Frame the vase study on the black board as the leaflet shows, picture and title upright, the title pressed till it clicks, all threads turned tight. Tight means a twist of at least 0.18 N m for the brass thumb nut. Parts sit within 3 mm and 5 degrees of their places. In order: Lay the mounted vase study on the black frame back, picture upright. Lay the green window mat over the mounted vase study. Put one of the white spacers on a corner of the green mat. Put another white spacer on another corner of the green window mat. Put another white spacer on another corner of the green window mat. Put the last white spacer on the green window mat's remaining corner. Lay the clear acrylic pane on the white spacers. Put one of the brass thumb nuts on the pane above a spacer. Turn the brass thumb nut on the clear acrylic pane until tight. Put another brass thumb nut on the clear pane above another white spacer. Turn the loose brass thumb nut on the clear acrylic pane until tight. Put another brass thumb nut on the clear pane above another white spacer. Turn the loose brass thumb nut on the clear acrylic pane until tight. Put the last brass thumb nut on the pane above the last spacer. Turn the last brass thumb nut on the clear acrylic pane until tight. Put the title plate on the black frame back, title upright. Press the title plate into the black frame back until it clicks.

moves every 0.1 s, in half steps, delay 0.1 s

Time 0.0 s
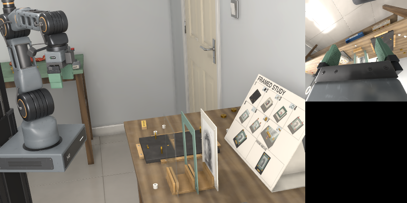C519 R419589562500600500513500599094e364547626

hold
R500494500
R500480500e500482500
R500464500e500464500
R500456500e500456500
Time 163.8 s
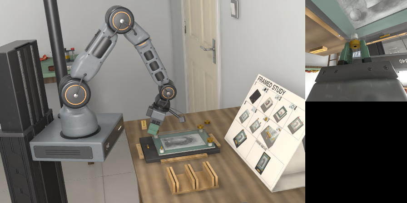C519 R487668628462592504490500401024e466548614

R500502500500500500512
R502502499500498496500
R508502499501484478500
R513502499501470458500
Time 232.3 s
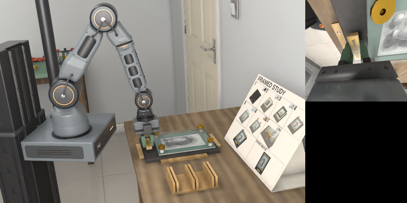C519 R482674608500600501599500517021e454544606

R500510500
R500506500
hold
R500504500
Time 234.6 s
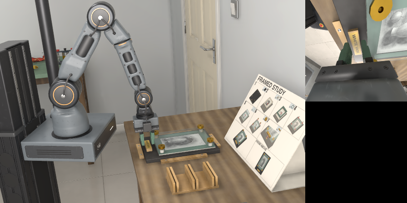C519 R482671608500600499599500517028e451542606

hold
hold
hold
hold
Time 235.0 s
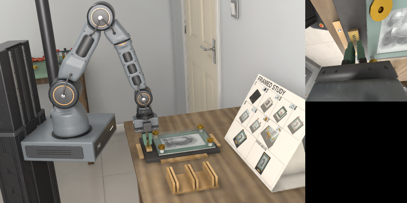C519 R482671608500600500599500517001e451542606

hold
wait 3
R500504500
R502508499
R503510501
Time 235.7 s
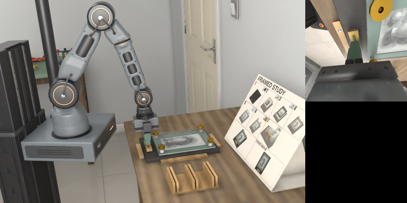C519 R482672608500600500599500517000e452543606

R500506500
R498502501
hold
hold
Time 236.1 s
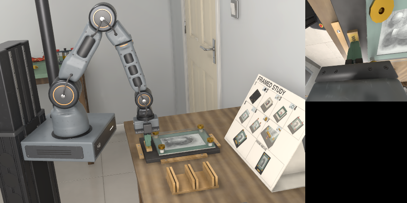C519 R482673608500600500599500517000e452543606

R500508500
R500514500
R500518500
R500524500
R500528500
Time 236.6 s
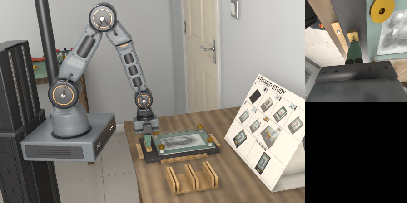C519 R482673608500600500599500517000e453544606

R500532500
R500534500
hold
hold
R500514500500502500540
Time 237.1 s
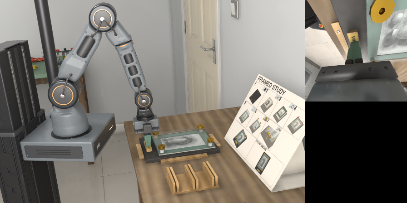C519 R482673608500600500599500517000e453544606

R500494500500502500540
R500478500500500500540
R498460501500500500540
R500438500500500500540
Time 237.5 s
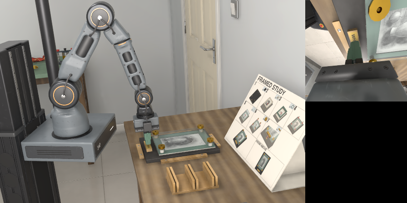C519 R482666608500600500599500516000e448541606

R502418499500500500540
R500408500500500500540
R500404500500500500540
R500406500500500500540
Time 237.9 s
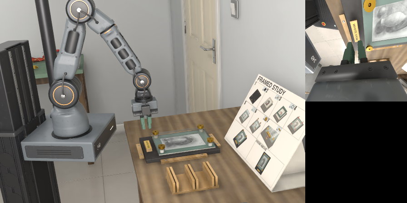C519 R482646608500600500599500517026e428533604

R500412500500500500540
R500434500500500500540
R500456500499500503540
R502480499499500503540
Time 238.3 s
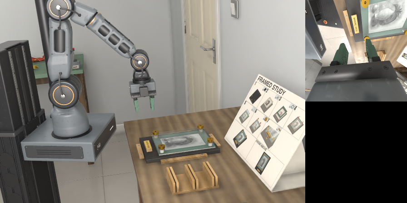C519 R482633608500600500599500517058e416531604

R503494501500500500536
R500500500
hold
hold
